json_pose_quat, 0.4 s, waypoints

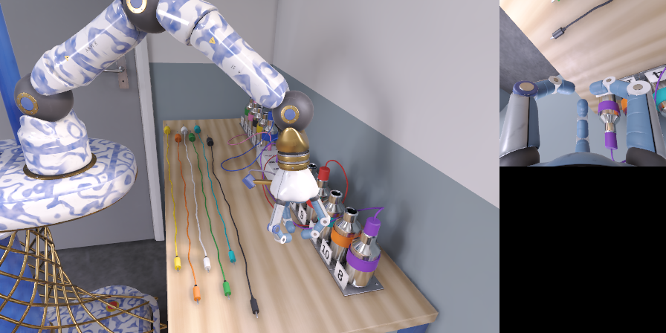R 553 -340 139, 6 -22 -97, 88 47 -5, 25, tips 0 -21 133, 17 10 132, -18 10 132. Base. Camera 317 -791 559, 25 85 -47, 97 -25 6
{"arm": {"position": [0.553, -0.340, 0.139], "rotation": [0.082, 0.511, 0.852, -0.080], "gripper": 0.025, "thumb": [0.000, -0.021, 0.133], "index": [0.017, 0.010, 0.132], "middle": [-0.018, 0.010, 0.132]}, "base": [0.000, 0.000, 0.000]}

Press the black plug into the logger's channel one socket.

{"arm": {"position": [0.494, -0.335, 0.101], "rotation": [0.003, 0.366, 0.907, -0.208], "gripper": 0.028, "thumb": [0.000, -0.022, 0.133], "index": [0.019, 0.011, 0.133], "middle": [-0.019, 0.011, 0.133]}}
